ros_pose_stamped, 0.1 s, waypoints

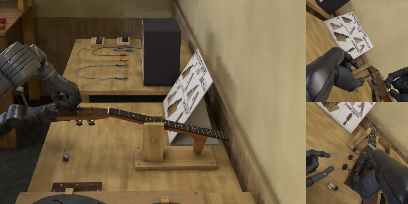R 468 55 195, 0 0 -100, 98 -18 0, 2, tips 16 34 106, 19 57 109, 7 45 62, -10 43 56, -22 42 51. L 487 133 153, 57 -81 14, -81 -58 0, 14, tips 15 -27 124, 15 -67 126, 7 -44 74, -10 -40 66, -21 -39 60. Base. Camera 295 -1468 865, 28 88 -39, 96 -30 2
right_pose: {position: {x: 0.4683, y: 0.0553, z: 0.1946}, orientation: {x: -0.769, y: -0.639, z: -0.002, w: 0.000}}
right_gripper: {position: 0.0018}
right_thumb: {thumb_x: 0.0165, thumb_y: 0.0342, thumb_z: 0.1065}
right_index: {index_x: 0.0192, index_y: 0.0570, index_z: 0.1087}
right_middle: {middle_x: 0.0067, middle_y: 0.0451, middle_z: 0.0624}
right_ring: {ring_x: -0.0102, ring_y: 0.0426, ring_z: 0.0558}
right_little: {little_x: -0.0221, little_y: 0.0422, little_z: 0.0506}
left_pose: {position: {x: 0.4874, y: 0.1333, z: 0.1532}, orientation: {x: 0.584, y: -0.302, z: 0.670, w: 0.344}}
left_gripper: {position: 0.0137}
left_thumb: {thumb_x: 0.0151, thumb_y: -0.0266, thumb_z: 0.1244}
left_index: {index_x: 0.0150, index_y: -0.0670, index_z: 0.1258}
left_middle: {middle_x: 0.0065, middle_y: -0.0436, middle_z: 0.0742}
left_ring: {ring_x: -0.0098, ring_y: -0.0403, ring_z: 0.0663}
left_little: {little_x: -0.0214, little_y: -0.0391, little_z: 0.0601}
base: {forward: 0.0000, left: 0.0000, turn_left: 0.000}

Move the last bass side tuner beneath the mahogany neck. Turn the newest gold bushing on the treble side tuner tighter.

right_pose: {position: {x: 0.4665, y: 0.0542, z: 0.1944}, orientation: {x: -0.876, y: -0.482, z: -0.003, w: 0.001}}
right_gripper: {position: 0.0000}
right_thumb: {thumb_x: 0.0197, thumb_y: 0.0503, thumb_z: 0.0971}
right_index: {index_x: 0.0219, index_y: 0.0407, index_z: 0.0970}
right_middle: {middle_x: 0.0067, middle_y: 0.0451, middle_z: 0.0623}
right_ring: {ring_x: -0.0097, ring_y: 0.0412, ring_z: 0.0572}
right_little: {little_x: -0.0217, little_y: 0.0422, little_z: 0.0505}
left_pose: {position: {x: 0.4878, y: 0.1329, z: 0.1528}, orientation: {x: 0.584, y: -0.302, z: 0.670, w: 0.344}}
left_gripper: {position: 0.0134}
left_thumb: {thumb_x: 0.0145, thumb_y: -0.0268, thumb_z: 0.1249}
left_index: {index_x: 0.0149, index_y: -0.0668, index_z: 0.1258}
left_middle: {middle_x: 0.0057, middle_y: -0.0437, middle_z: 0.0734}
left_little: {little_x: -0.0209, little_y: -0.0391, little_z: 0.0602}
base: {forward: 0.0002, left: 0.0002, turn_left: 0.000}
